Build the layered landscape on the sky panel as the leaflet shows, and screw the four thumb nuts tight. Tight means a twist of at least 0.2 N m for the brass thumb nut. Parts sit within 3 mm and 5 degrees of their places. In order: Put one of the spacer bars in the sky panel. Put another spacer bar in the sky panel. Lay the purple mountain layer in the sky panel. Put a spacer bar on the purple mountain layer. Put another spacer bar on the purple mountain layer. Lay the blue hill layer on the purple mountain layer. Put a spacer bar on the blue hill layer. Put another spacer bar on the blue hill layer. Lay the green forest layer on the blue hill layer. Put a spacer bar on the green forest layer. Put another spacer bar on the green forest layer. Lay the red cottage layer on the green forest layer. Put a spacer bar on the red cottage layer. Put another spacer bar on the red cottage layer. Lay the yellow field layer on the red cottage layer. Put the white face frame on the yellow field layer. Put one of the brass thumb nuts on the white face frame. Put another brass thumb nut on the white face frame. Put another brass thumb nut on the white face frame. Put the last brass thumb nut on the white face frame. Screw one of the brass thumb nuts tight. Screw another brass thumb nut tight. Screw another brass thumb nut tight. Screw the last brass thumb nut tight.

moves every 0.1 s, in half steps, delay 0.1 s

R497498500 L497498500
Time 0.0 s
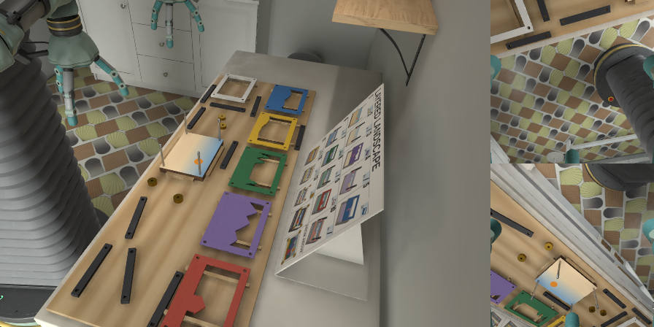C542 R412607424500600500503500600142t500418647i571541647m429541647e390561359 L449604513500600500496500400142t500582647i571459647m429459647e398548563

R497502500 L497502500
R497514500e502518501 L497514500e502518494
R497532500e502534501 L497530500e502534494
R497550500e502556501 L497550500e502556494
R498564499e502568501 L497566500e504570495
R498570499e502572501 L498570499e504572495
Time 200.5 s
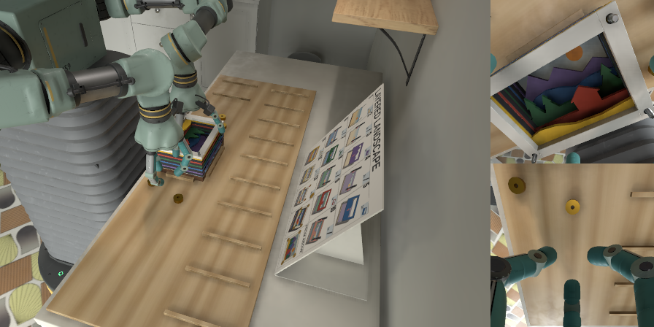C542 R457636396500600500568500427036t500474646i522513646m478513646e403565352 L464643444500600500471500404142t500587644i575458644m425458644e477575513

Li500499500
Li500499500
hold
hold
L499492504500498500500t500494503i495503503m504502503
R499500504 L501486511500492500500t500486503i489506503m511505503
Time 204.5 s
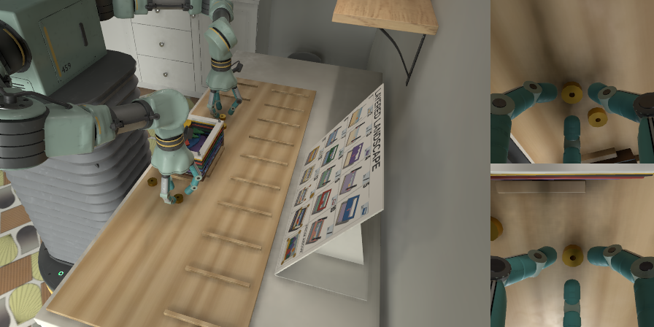C542 R459660406500600500568500427036t500474646i522513646m478513646e414580356 L483660497501600500599500488036t500527647i522487647m478487647e473596566

hold
R500506500 L499508502
R500516500 L499516502
R500522500 L499522502500498500500
R499522502 L497520500
L497514500
hold
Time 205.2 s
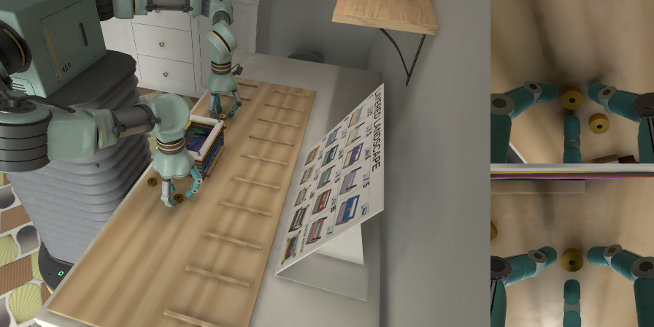C542 R460663406500600500568500427036t500474646i522513646m478513646e414582356 L483664497500600500599500488036t500527647i522487647m478487647e472599566

hold
hold
hold
R500498500t500505500i497498500m504498500 Lt500495500i496502500m505503500
R500500500
Rt500505500i497498500m504498500 Lt500495500i496502500m505503500
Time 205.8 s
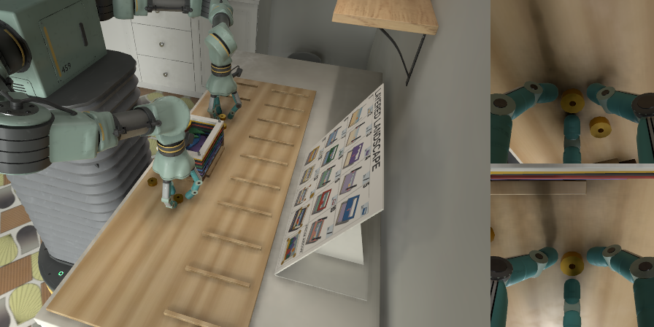C542 R460664406500600500568500427030t500478647i520512646m480511646e414582356 L483664497500600500599500489029t500523647i520488647m481489647e472599566

Rt500505500i496498500m504498500 Lt500495500i496503500m505503500
R497498500t500505500m504498500 Lt500495500i496503500m505503500
Rt500505500i496498500m504498500 Lt500495500i496503500m505503500
Rt500499500i496498500m500499500 Lt500498499i498501499m503502498
Rt500502499i499499499m502498499 Lt500494497i493504496m508505495
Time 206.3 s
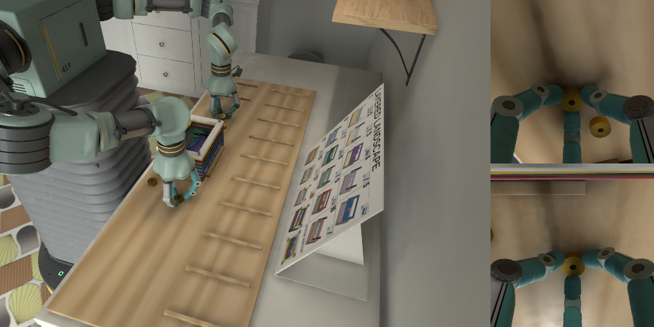C542 R460664406500600500568500427022t500482647i517510647m484510647e414582356 L483664497500600500599500489021t500519648i517491647m485491648e472599566

Rt500507497i494496497m508495496 L499500502t500490495i488507493m512507492
Rt500510496i492495496m511494495 Lt500488494i486508492m514508492
Ri492495496 Lt500491496i488506494m512507494
Rt500507497i491495496 Lt500493497i490505496m509505496
hold
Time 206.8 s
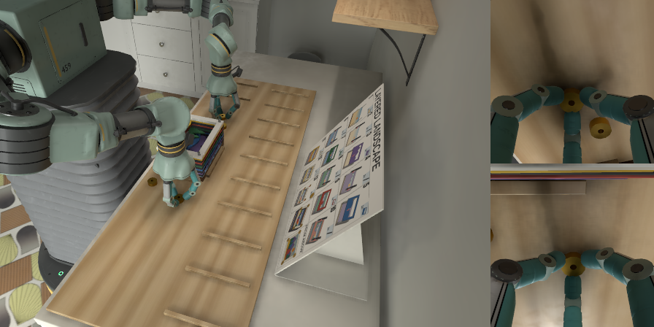C542 R460665406500600500568500427019t500484646i516509646m485510646e414582356 L483665497500600500599500489019t500517646i516491646m486492646e472599566

R497494500 L498494499m510505495
R499482502 L495480496500496500500
R499460502500496500500 L489462491500486500500
R504424511500486500500 L473432473500456500500
R511390522500470500500 L455408454500420500500
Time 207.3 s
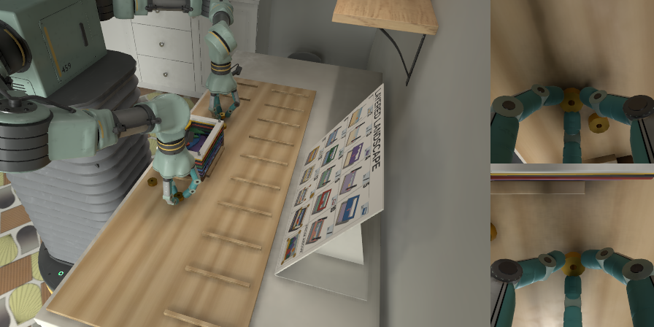C542 R460660406500600500570500428019t500483646i516509646m485510646e414579356 L482660496500600500600500495019t500517646i516491647m486492646e473597565

R524368543500440500500 L439394435500388500500
R537364563500412500500 L428392427500368500500t500492497i489507494m511506495
R545388578499392502500 L423400420500358500500t500491496i487508493m513506494
R547420582499388502500 L422410419499354502500t500490495i486509492m514507493
R542460572500398500500t500509496i489494494m510492494 L425428421499358502500i486508492
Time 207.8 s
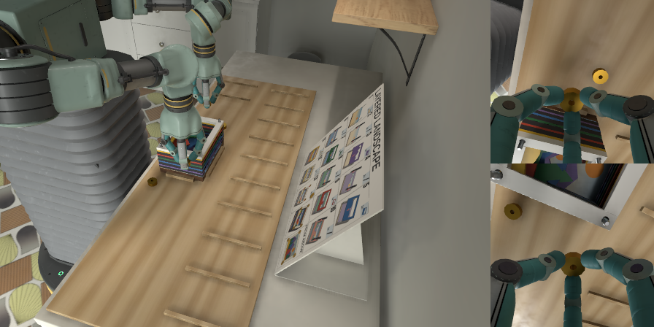C542 R467638417500600500596500473019t500483646i516509646m485510646e420564366 L470641482501600500572499570018t500517646i516491647m486492646e478594550

R533490560500416500500t500510495i488493493m512491493 L428446427499368502500
R521510540500442500500t500511495 L438474437500386500500
R511520524500464500500t500507497i492495497m509494496 L449500448500408500500
R504516511 L465520467500438500500
L479526481499464502500
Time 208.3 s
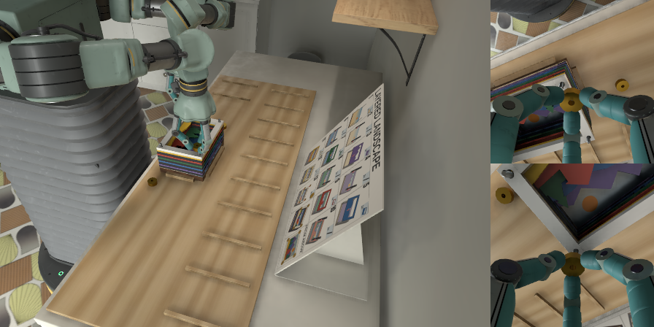C542 R472639424500600500599500513019t500483646i516509646m485509647e426563373 L459637470500600500507500600018t500517646i516491646m486492646e479598533

Ri492495496 L491520492
R499500502 Lt500494498i490506495m509505496
hold
Lt500493497
Lm510504495
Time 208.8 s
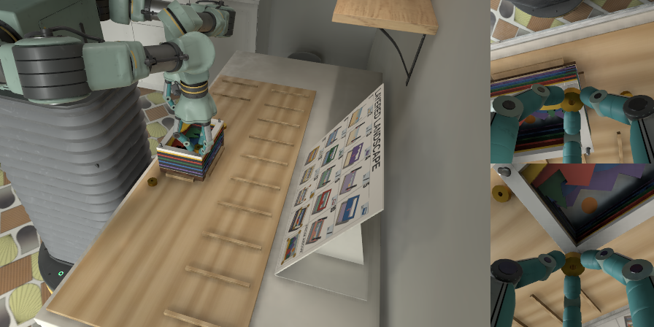C542 R472639425500600500599500514019t500483646i516509646m485509647e427564373 L458640469500600500500500600019t500518647i516491646m486492647e479601532

hold
hold
R497498500 L499500502
R496502499 L499502502
R496506499 L499506502
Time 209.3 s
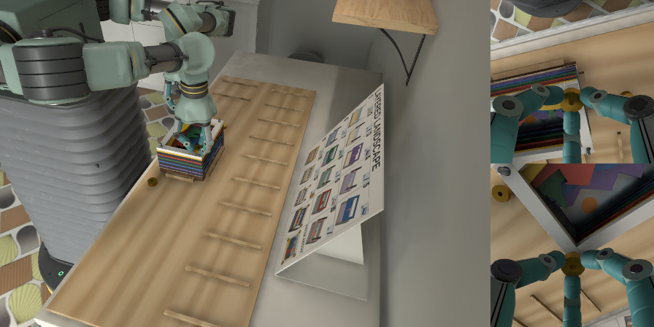C542 R472640425500600500599500514019t500483646i516509646m485509647e427564373 L458640469500600500500500600019t500518646i516491646m486492647e479601533

R497508500 L499508502
R497510500 L499510502
R497510503 L499512502
hold
R497504500
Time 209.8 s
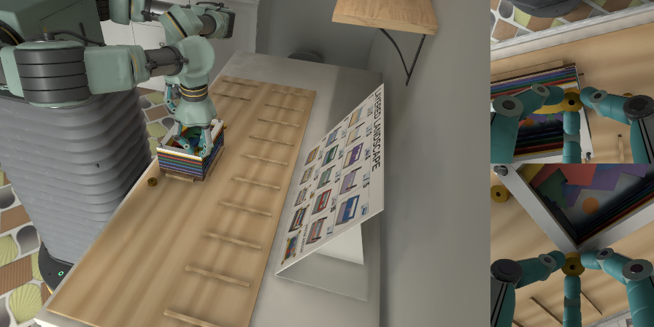C542 R472642425500600500599500514019t500483646i516509646m485509647e427565373 L458642469500600500500500600019t500517646i516491646m486491647e479603533

R497500500 Li489506494m510506495
hold
hold
R497498500500550500500i492494496 L497498500500548500500
R497498500500598500500 L497498500500596500500
R496498502498640499500 L497498500501636498500t500492496i488507494m511505494
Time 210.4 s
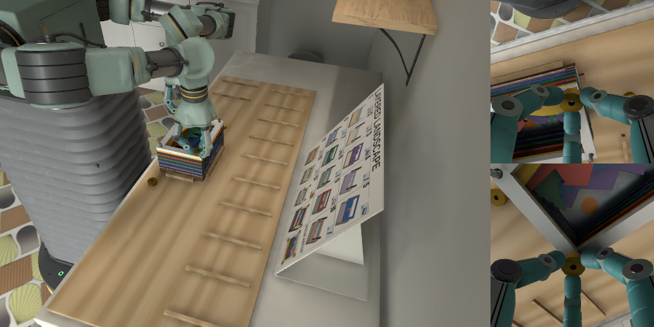C542 R472642425500600500600500496019t500483646i516509646m485509647e427566373 L458642469500600500518500598019t500517646i515491646m485492647e479601533

R497498503498658499500 L497498500500652500500t500493497i490506495m510504495e505454509
R497498503498664499500t500509496i489495495m509493495 L497498500500660500500i490507495m511504495
R497498503498668499500t500510496i488494494m510492494 L497498500500662500500t500492496i489508494m513505494
R497496503498668499500t500511495i487493493m512491493 L497498500500664500500t500490496i487509493m515505493
R500498503498668499500 L497498500498662499500
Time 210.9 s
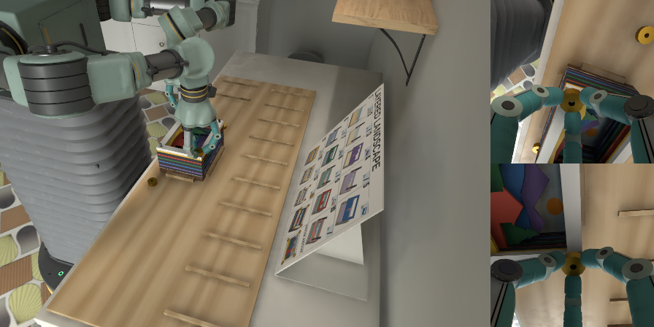C542 R471642425500600499545500411019t500484646i517508646m486509646e427569372 L458642469500600500594500535019t500517646i515491646m485492646e480592534

R500498503500668497500 L497498500500662500500m515506493
R500496503500668497500 L496498502500662500500
R502496501500670497500 L496498502500664500500
R500496500498670499500 L496498502500664500500
R500498500498670499500 L496498502500664500500e497464500
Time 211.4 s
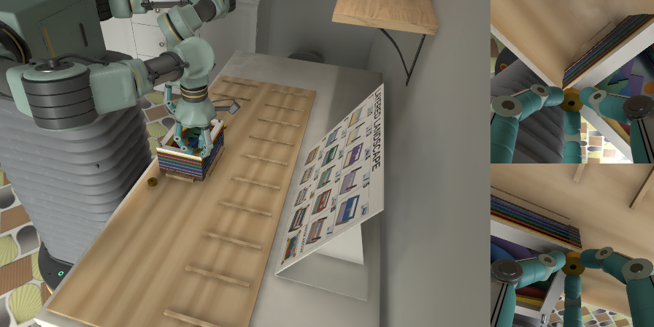C542 R472642425500600500440500420019t500484646i516508646m485509646e428574371 L458642469500600500576500435018t500517646i516491646m486492646e479582535

R500498500498668499500 L497498503500664500500
R500496500498668499500 L497498503500664500500
R500496500498668499500i487494493 L497498503500664500500
R498496499498668499500 L497498503500664500500
R498498499498668499500 L497498503500664500500
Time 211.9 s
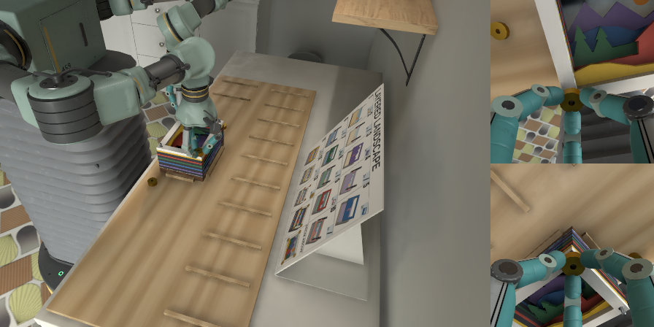C542 R472642425500600499401500517019t500484646i516509646m485509646e428580370 L458642469500600500478500402018t500517646i516491646m486492646e479574535

R498498499500668497500 L499498502500662500500
R497498497500668497500 L499498502500662500500
R497498497498668499500 L499498502500664500500
R496498499500670500500 L499498502500664500500
R496498499500670500500 L499498502500664500500t500490495m514505493
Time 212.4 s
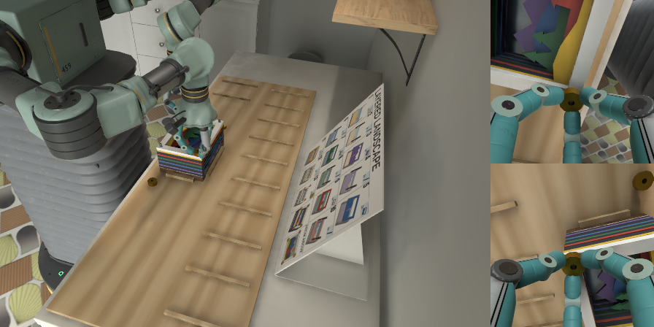C542 R472642425500600499471501596019t500484646i516509646m485509646e428587370 L458642469500600500404500473018t500517646i516491646m486492647e477567535

R496496499500668500500 L499498502500664500500
R494496501498668499500e505550509 L500498500500664500500
R496498502498666499500 L500498500500660500500
R496498502498652499500 L500498500500648500500
R496498502500636500500 L498496499500632500500
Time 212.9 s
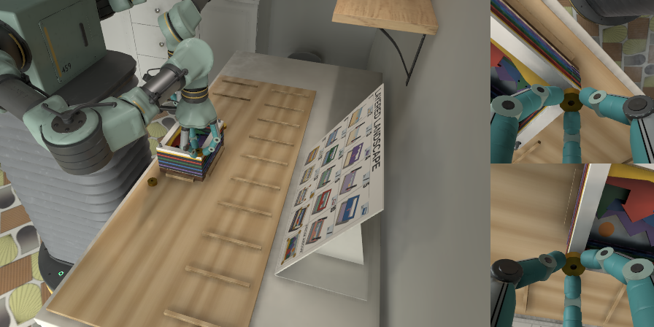C542 R472642424500600499572501570019t500484646i516509646m485509646e429596371 L458642469500600500429500570018t500517646i516491646m486492647e476562534

R496496502500616500500e503548513 L498496499500614500500
R496498502500582500500t500508496i488495494m509492494 L497498500500580500500
R497496503500548500500t500507497i490496496m507493496 L497498500500548500500t500491496i487508493m513504494
Rm508493495 Lt500490496i486509492m515505493
Ri491496496 Lt500494498i490507495m510503496
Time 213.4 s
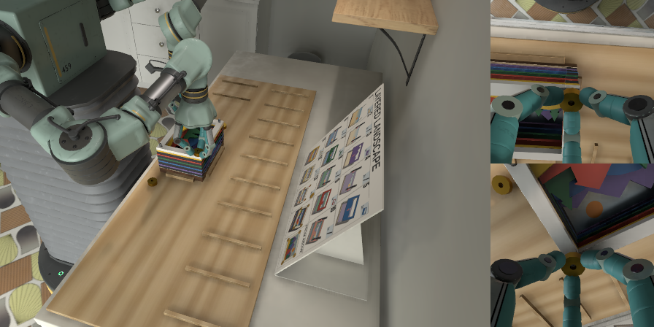C542 R472642424500600500597500523019t500483647i516509646m484509646e429602372 L458642469500600500473500596018t500517646i516491646m486491647e475559533

Lt500494497
hold
R497498500t500505498i493497497m507495497 Lt500495498i492505496m508502497
Rt500502499i498499499m502498499 Lt500498500i497502499m503501499
R497500500t500499500i501500500m499500500 L499500502t500501500i501500500m499500500
Rt500498500i502501500m498501500 Lt500502500i502499500m498499500
Rt500497500i503502500m497501500 Lt500503500i503498500m498498500
Rt500496500i503502500m497502500 Lt500504500i503498500m497498500
R499496502t500493500i505503500m495503500 L497496500t500506500i505497500m494496500
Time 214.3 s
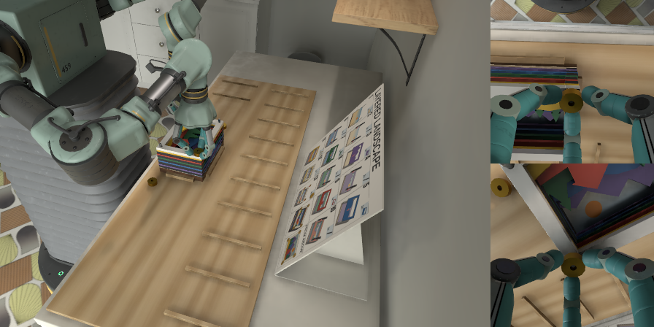C542 R471643424500600500597501523025t500480647i519511646m482510647e429602372 L458643469500600500474500597025t500521647i518489646m483490647e475560533

R499482502i503502500 L497482500i503498500
R496466502500496500500m498502500 L499466502500492500500i502499500m496498499
R487450500500472500500 L508454506500468500500
R478442498500444500500 L516454513500436500500
R467446496500410500500 L526468519500404500500
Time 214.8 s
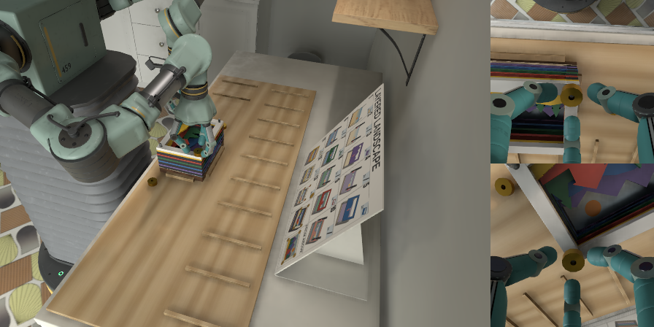C542 R471638424499600500596501529035t500474647i522513646m478513647e429597372 L459638470500600500467500594036t500526647i522487646m477487646e474557535

R460458496500388500500 L532484521500380500500
R454472494500372500500 L537502525500366500500
R452484492500366500500 L540512524500360500500
R451492494502364501500e475476470 L541520526501358498500
R451500494502362501500 L540526524501356498500
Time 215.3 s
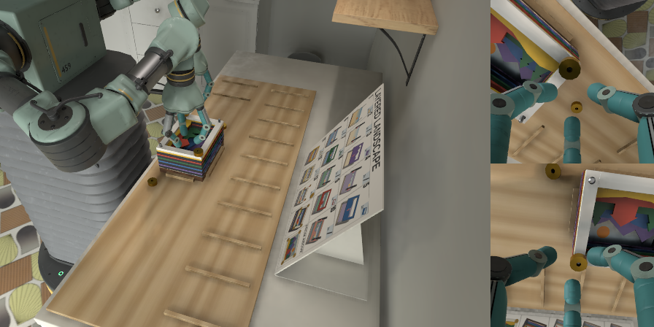C542 R463632423500600499550500587036t500474647i522513646m478513647e425588366 L465637473500600500409500542036t500526647i522487646m477487646e475560541

R451506494502362501500 L538530526501356498500
R451510494500362500500 L538534526500356500500
R451514494500362500500 L538538526500356500500
R451520494499362502500 L538540526500356500500
R451526494499362502500 L541544526500356500500
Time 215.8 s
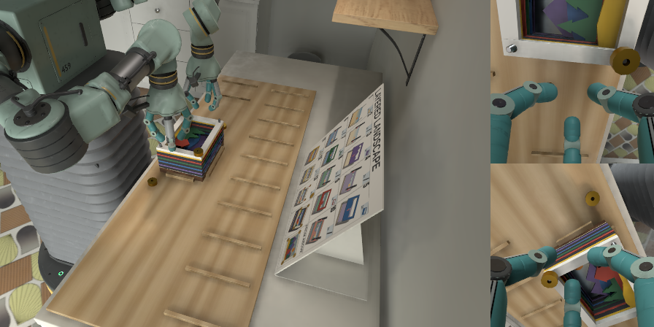C542 R455634422500600500462500593036t500474647i522513646m478513647e420585361 L473643478500600500413500451036t500526647i522487646m477487646e476568547

R451534494500362503500 L540546524501358498500
R451544494502364501500 L538550523500364497500
R451554494502364501500 L534550522500372497500
R454568494502372501500 L531548520498390499500
R458582494500384500500 L525546517500408500500
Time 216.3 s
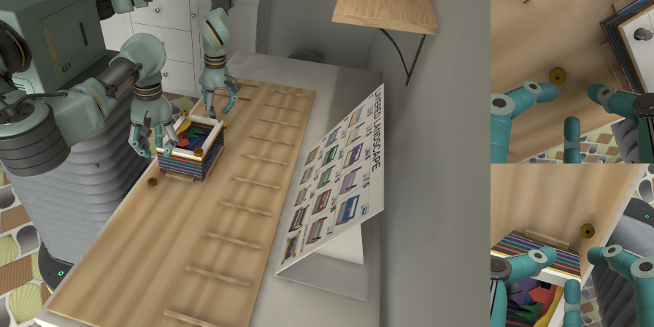C542 R446642421500600500404500527036t500474647i522513646m478513647e416585357 L481653482500600500485500401036t500526647i522487646m477487646e477579551

R467588496500412500500 L516540513500434500500
R477586497500440500500 L509532508500456500500
R486570499 L505520504
R492550501 L502510501
R496528502
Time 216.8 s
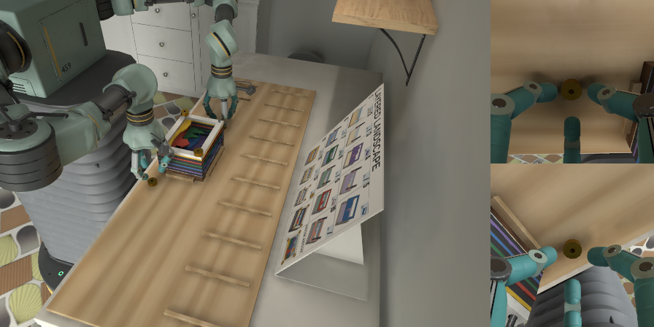C542 R441658420500600499402500478036t500474647i522513646m478513647e414592356 L484660484500600500522500402036t500526647i522487646m477487646e477584553

hold
hold
hold
hold
R499508502 L499508502
R499516502 L499516502
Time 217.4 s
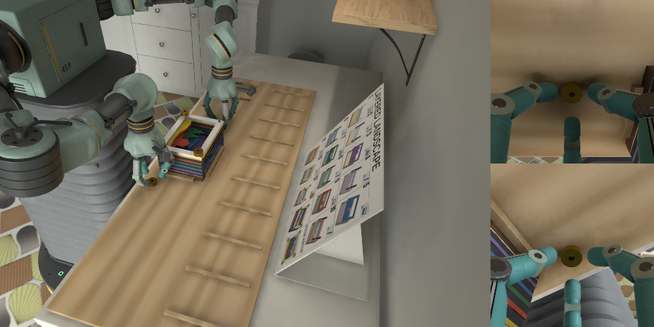C542 R441660420500600500403500478036t500474647i522513646m478513647e414593356 L484660484500600500523500403036t500526647i522487646m477487646e477585553

R499522502 L499522502
R499520502 L497520500
R499514502 L497512500
L497506500
hold
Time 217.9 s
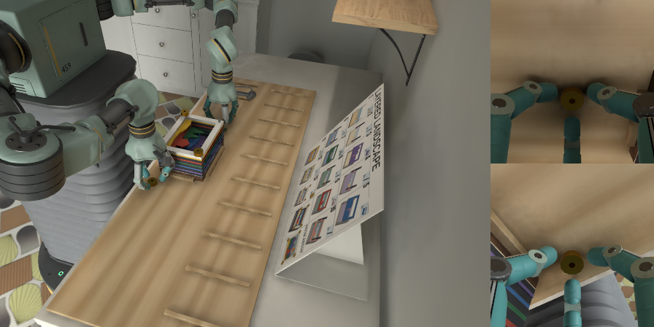C542 R441664420500600500403500478036t500474647i522513646m478513647e414595356 L484664484500600500523500403036t500526647i522487646m477487646e477587552

hold
hold
Rt500505500i497498501m504498500 Lt500495500i497502500m503502500
R497500500m504497500 L499500502i496502500m504502500
Rt500506500i496497500m505497500 Lt500495500i496502500
Rt500506500i495497500m505497500 Lt500495500i496502500m504502500
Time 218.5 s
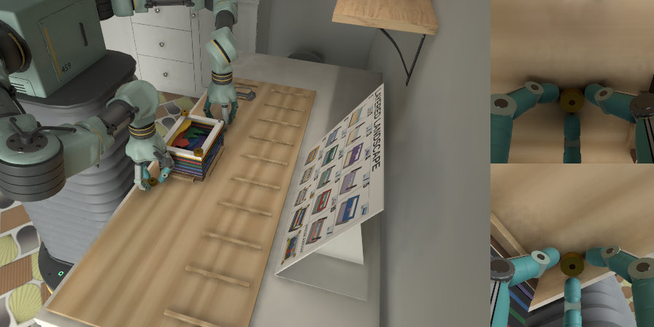C542 R441664420500600500403500478028t500478647i520512647m481511647e414596356 L484664484500600500523500403029t500521647i519489647m480488646e477587552

Rt500505500i495497500m505497500 Lt500495500i496502500m504502500
Rt500506500i495497500m505497500 Lt500495500i496502500m504502500
Rt500503499i497498499m503498499 Lt500500499i500501500m504502500
Rt500506496i492495495m508495495 Lt500497498i497502498m502501499
Rt500510494i487492492m513492492 Lt500493497i492505496m506504497
